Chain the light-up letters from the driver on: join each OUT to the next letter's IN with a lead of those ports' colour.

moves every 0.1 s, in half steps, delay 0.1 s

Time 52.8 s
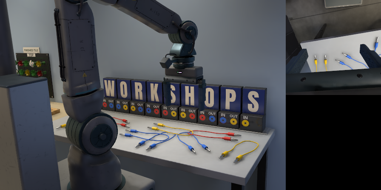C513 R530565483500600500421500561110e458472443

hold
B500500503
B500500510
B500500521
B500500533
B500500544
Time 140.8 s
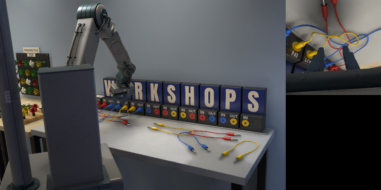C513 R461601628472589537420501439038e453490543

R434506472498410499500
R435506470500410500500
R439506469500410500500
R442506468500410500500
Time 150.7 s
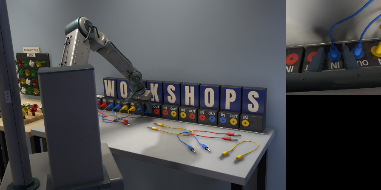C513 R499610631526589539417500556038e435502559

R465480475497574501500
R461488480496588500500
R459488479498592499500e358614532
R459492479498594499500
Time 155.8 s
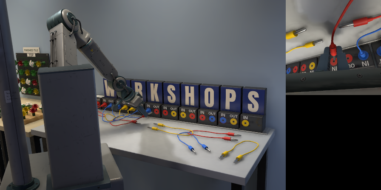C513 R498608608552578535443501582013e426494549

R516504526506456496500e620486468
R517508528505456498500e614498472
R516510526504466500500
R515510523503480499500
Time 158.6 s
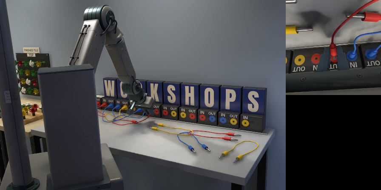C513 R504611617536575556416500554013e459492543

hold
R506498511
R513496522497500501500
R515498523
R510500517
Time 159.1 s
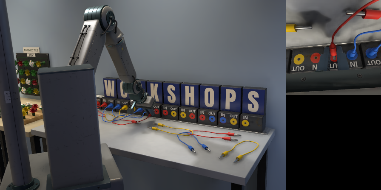C513 R505611619536575555416500554013e459492543

R508500512
R507498509
R506498511
hold
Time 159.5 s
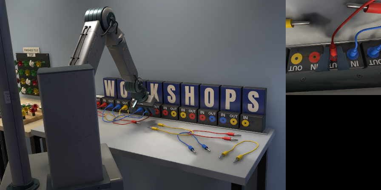C513 R506611620535576554416500554013e459493545

hold
R499498502
R495498491
R490500483
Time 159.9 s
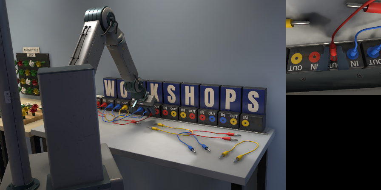C513 R506611620535576555416500554013e459493544

R487500480
R490500487
hold
hold
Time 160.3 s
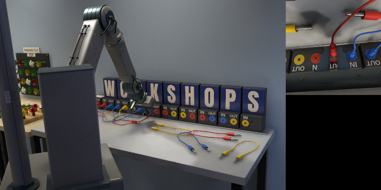C513 R504611617535576555416500554013e458492543

hold
R500500500494500504500
R501500498486500509500
R503500499480500513500
R501502498477500515500
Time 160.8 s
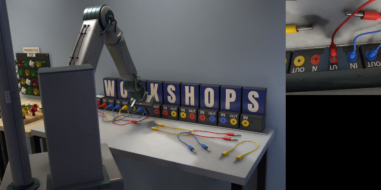C513 R504611617532580550416500554013e458492543

R501502498480500513500
R499500497486500509500
hold
R500500500497500501500
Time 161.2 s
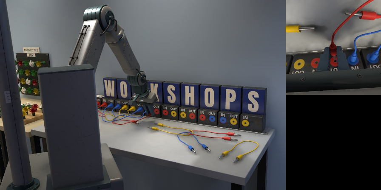C513 R504611617526588540416500554013e458492543

hold
hold
hold
R504500506
R509502514
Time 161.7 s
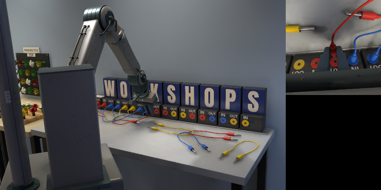C513 R504611617525588539416500554013e458492544

R512502520
R513500520
R513498522
R515500523
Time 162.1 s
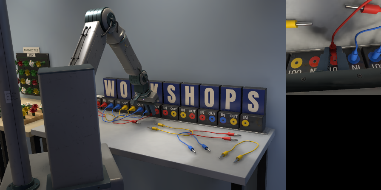C513 R506611620525588539416500554013e459494546

R515500521
R512498518
R514498519
R512498518
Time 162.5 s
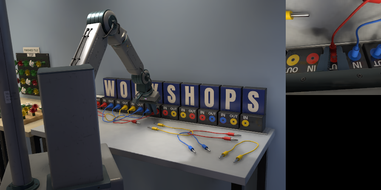C513 R508611624525589539416500554013e461496548

R515498521
R516498526
R518498526
R518498526
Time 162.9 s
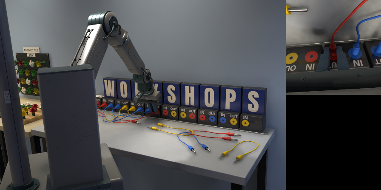C513 R510611626524589538416500554013e461498549

hold
hold
hold
R507498509
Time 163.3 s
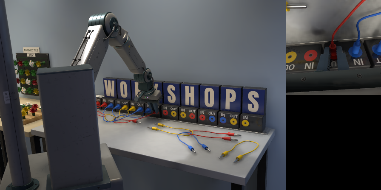C513 R510611627524590537416500554013e462499550

R501498498
R499498497
hold
hold
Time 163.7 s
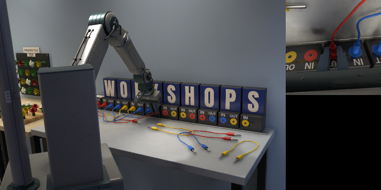C513 R510611627525589539416500554013e461498549

hold
R499498497501500498525
hold
hold
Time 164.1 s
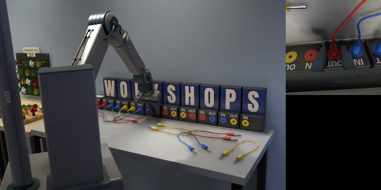C513 R510611626526588539416500554038e461498549

hold
R495492496500502500500
R483474489500506500500
R470464484499522502500
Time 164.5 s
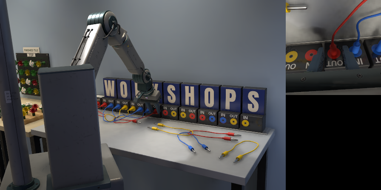C513 R509610626526588539416500555038e460497548

R459468484499546502500e402486513
R451480487499564502500e377502529
R447488488497574501500e365520537
R444492489497580501500
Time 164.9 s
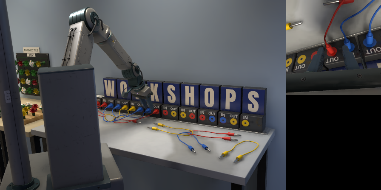C513 R501604623536589529438499579038e443494550

R443496492497582501500
R439500495498582499500
R438504495498582499500
R438504495500580500500
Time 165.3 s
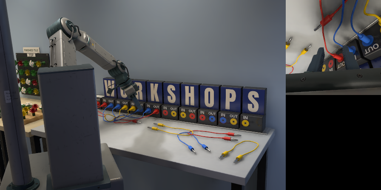C513 R489603621546589505490500599038e419503557

R446506496499570502500
R456506498499556502500
R466506499499540502500
R475504499500526500500
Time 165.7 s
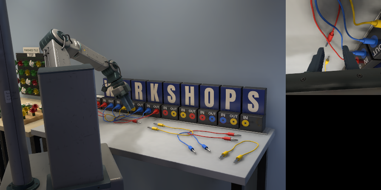C513 R478604621543589484535500594038e409514563

hold
R498500499
hold
hold
R509512499498512499482
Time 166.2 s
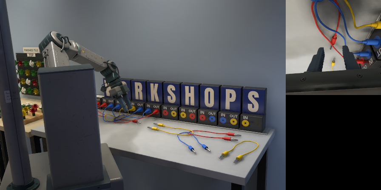C513 R476604621542589481542499591038e407516564

R519526497498526499500
R525548497498542499500
R523558496498548499500
R517556496498536499500
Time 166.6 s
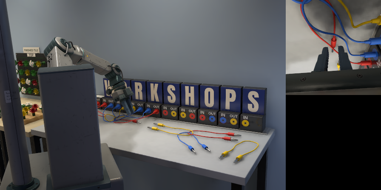C513 R480611620537589472560500580020e410522569

R510542497
R505522498500504500500
R504508495
R506502496
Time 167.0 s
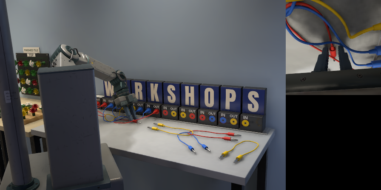C513 R482618619534588467569500572020e414530574

R505500493
R504502495
R503504497500500500480
hold
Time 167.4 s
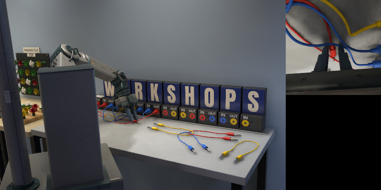C513 R483618618534588467569500573020e414530574

hold
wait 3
R499498502500484500500
R497496503500466500500
R496496505502440501500
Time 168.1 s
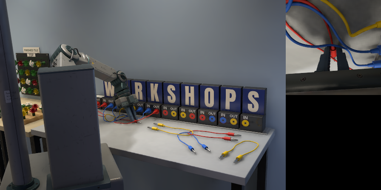C513 R483619619535588468567501575013e414529573

R496496505502422501500
R498494506500412500500
R498488506500414500500
R498472506502430501500
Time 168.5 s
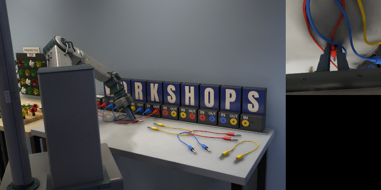C513 R482618619545588488523501597013e409519567

R500454504502448501500
R505446498500466500500
R517450490500474500500
R539458472501466498500
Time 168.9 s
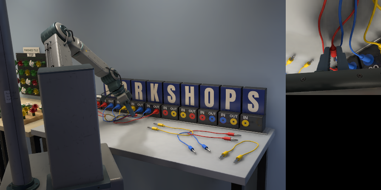C513 R482610620546588507483501599013e412506558

R562466453501450498500
R577482442500440500500
R579496441502438501500
R573508456502444501500
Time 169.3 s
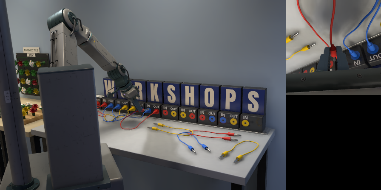C513 R493604612542588521454501589013e426493548

R565512472500452500500e623478456
R560516485500458500500e613496465
R556522501501462498500e609508474
R551524514501468498500
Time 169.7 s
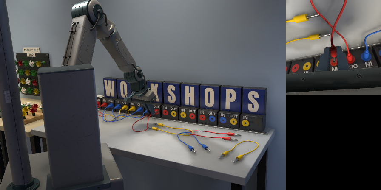C513 R506606605532589534426501567013e452487539

R535522520500478500500
R520516521
R508508512
hold
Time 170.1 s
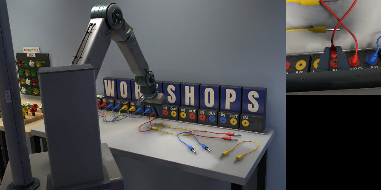C513 R514611608526588539416500555013e467491538

hold
hold
R500498500500498500500
R502498505
R506498511
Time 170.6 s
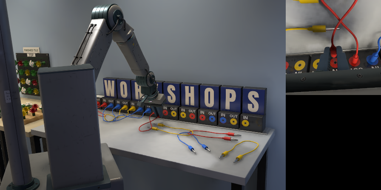C513 R514611609526588539416500554013e467491538

R510500517
R512502520
R515500521503500499500
R515500521
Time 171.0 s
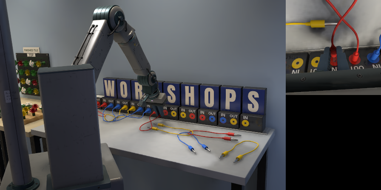C513 R516611612525588539416500554013e468493539

R513498520
R512498520500500500500
R512500518
R512500518
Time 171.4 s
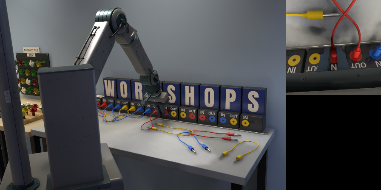C513 R519611616525588539416500554012e470495541

R512500520
R512500518
R512500520
R515498521
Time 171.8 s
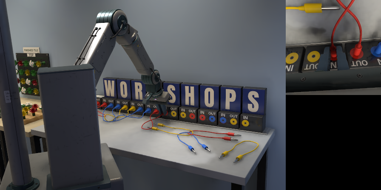C513 R520611618525589539416500554012e470496543

hold
hold
R515498523
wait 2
R516498524
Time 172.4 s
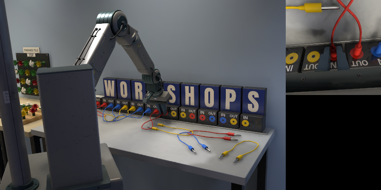C513 R520611618524590537416500554013e471497543

R518498526
hold
hold
hold
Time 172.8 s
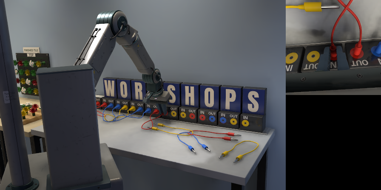C513 R520611618524590537416500554013e471497544

R508498512
R500500500
R499500497
hold
R499498497
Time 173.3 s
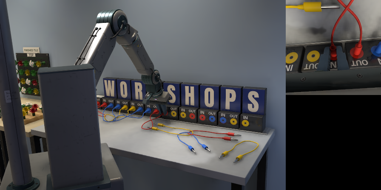C513 R520611618526588540416500554012e470496543

hold
hold
R499500497500500500526
hold
hold
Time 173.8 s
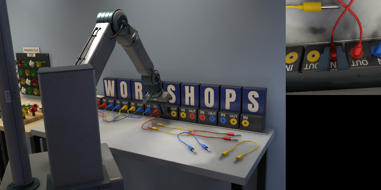C513 R520611618526588540416500554024e470496542

hold
R498490493500498500500
R495472481500492500500
R494462472500476500500
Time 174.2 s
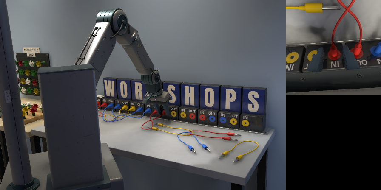C513 R520610617525588540415500553038e470496542

R495464468500450500500e554480423
R501476464498430499500e577494414
R504484463500418500500e591510411
R505488461500414500500e597524414
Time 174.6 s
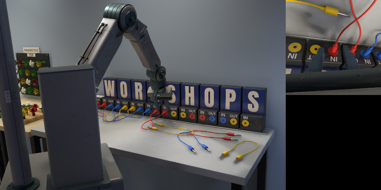C513 R519604610510588546402501520038e479492528

R508494458500414500500
R511498457500414500500
R511502457500416500500
R513504458500420500500
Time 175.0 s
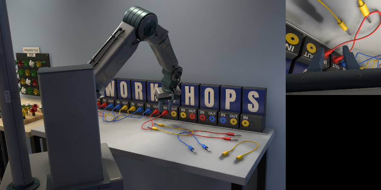C513 R520603602482588543408500461038e497498513

R511506461500430500500
R508506469500444500500
R507504477500462500500
R504504484500478500500
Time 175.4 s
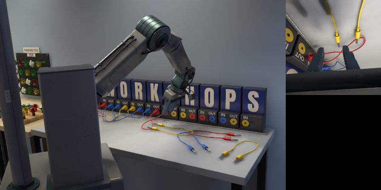C513 R522604595465588531434500424038e507506509

hold
hold
hold
hold
R491510505
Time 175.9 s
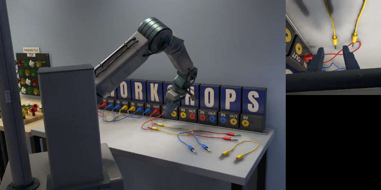C513 R523604593463588529439501421038e508508508

R480522512
R469542518
R468552522
R474556518497502501500
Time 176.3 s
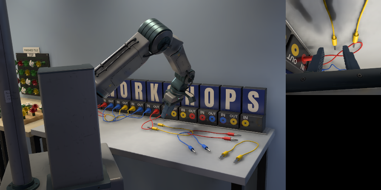C513 R519609595463588529439500421038e509509510

R482550512
R491538507
R495526502
hold
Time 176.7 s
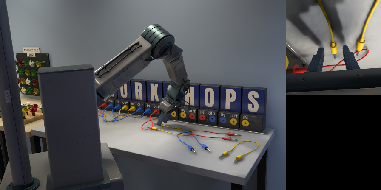C513 R515619598462588528439499421038e511514515

hold
hold
R500500500500500500462
hold
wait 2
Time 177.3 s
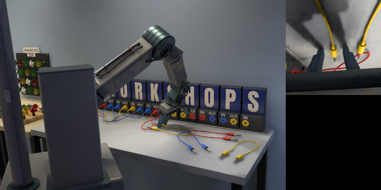C513 R515620598463588528439499421038e511515515

hold
hold
hold
hold
R507474494500502500500
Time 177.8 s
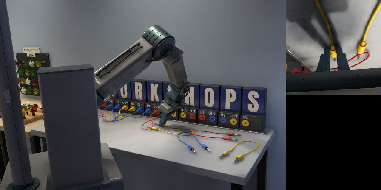C513 R515620598463588528439499421013e511515515

R513452488500510500500
R518444488501538498500
R514458493500566500500
R510466496500584500500
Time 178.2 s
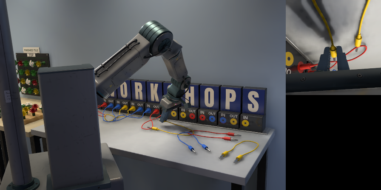C513 R517613597466588532431500428013e508509512

R509472495502588501500
R503484497502590501500
R499498502500590500500
R502510512500586500500
